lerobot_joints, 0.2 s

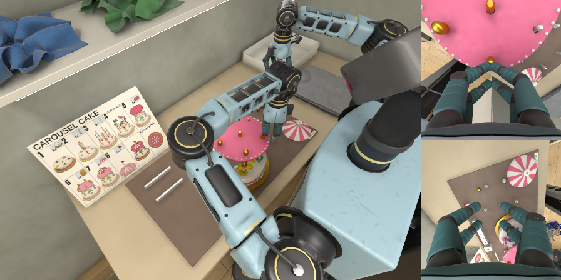R joints 123 78 -111 106 -81 100 48, 426 -391 1118, 0 0 -100, -93 36 0, 31, tips 18 -24 131, 19 24 131, -19 24 131, -19 -24 131. L joints 101 -9 -87 94 -80 90 44, 292 -139 1084, 0 0 -100, 51 -86 0, 0, tips 19 5 131, 19 -6 131, -19 -5 131, -19 8 131. Torso joints 760. Base. Camera 108 334 1664, 43 -44 -79, -76 -65 -6
{"right_j1.pos": 123.3, "right_j2.pos": 78.1, "right_j3.pos": -110.9, "right_j4.pos": 105.5, "right_j5.pos": -80.6, "right_j6.pos": 99.7, "right_j7.pos": 48.0, "right_grip.pos": 28, "right_thumb_x.pos": 18.5, "right_thumb_y.pos": -24.1, "right_thumb_z.pos": 131.0, "right_index_x.pos": 18.6, "right_index_y.pos": 23.5, "right_index_z.pos": 130.9, "right_middle_x.pos": -18.6, "right_middle_y.pos": 23.6, "right_middle_z.pos": 130.9, "right_ring_x.pos": -18.6, "right_ring_y.pos": -24.0, "right_ring_z.pos": 131.1, "left_j1.pos": 100.7, "left_j2.pos": -8.8, "left_j3.pos": -87.3, "left_j4.pos": 94.0, "left_j5.pos": -79.5, "left_j6.pos": 90.1, "left_j7.pos": 43.9, "left_grip.pos": 0, "left_thumb_x.pos": 18.6, "left_thumb_y.pos": 5.5, "left_thumb_z.pos": 131.2, "left_index_x.pos": 18.6, "left_index_y.pos": -6.5, "left_index_z.pos": 131.3, "left_middle_x.pos": -18.6, "left_middle_y.pos": -4.9, "left_middle_z.pos": 131.1, "left_ring_x.pos": -18.6, "left_ring_y.pos": 7.6, "left_ring_z.pos": 131.2, "t1.pos": 759.8, "forward.pos": 0.0, "left.pos": 0.0, "turn_left.pos": 0.0}

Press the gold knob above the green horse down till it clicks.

{"right_j1.pos": 123.2, "right_j2.pos": 77.9, "right_j3.pos": -110.9, "right_j4.pos": 105.2, "right_j5.pos": -80.6, "right_j6.pos": 99.6, "right_j7.pos": 47.8, "right_grip.pos": 29, "right_thumb_x.pos": 18.5, "right_thumb_y.pos": -24.4, "right_thumb_z.pos": 131.4, "right_index_x.pos": 18.6, "right_index_y.pos": 23.9, "right_index_z.pos": 131.0, "right_middle_x.pos": -18.6, "right_middle_y.pos": 24.0, "right_middle_z.pos": 131.0, "right_ring_x.pos": -18.6, "right_ring_y.pos": -23.7, "right_ring_z.pos": 131.2, "left_j1.pos": 99.8, "left_j2.pos": -8.8, "left_j3.pos": -88.5, "left_j4.pos": 94.0, "left_j5.pos": -80.4, "left_j6.pos": 89.1, "left_j7.pos": 43.8, "left_grip.pos": 0, "left_thumb_x.pos": 18.6, "left_thumb_y.pos": -17.5, "left_thumb_z.pos": 116.2, "left_index_x.pos": 18.6, "left_index_y.pos": 27.6, "left_index_z.pos": 107.3, "left_middle_x.pos": -18.6, "left_middle_y.pos": 28.1, "left_middle_z.pos": 107.1, "left_ring_x.pos": -18.6, "left_ring_y.pos": -25.4, "left_ring_z.pos": 108.2, "t1.pos": 759.5, "forward.pos": 0.0, "left.pos": 0.1, "turn_left.pos": 0.0}
